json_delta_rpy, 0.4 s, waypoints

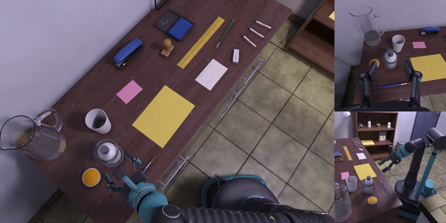R 284 544 207, 62 53 -58, 65 -76 0, 67. Camera 205 414 871, 32 -3 -95, -10 -99 0

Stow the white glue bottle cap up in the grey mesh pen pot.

{"done": true}
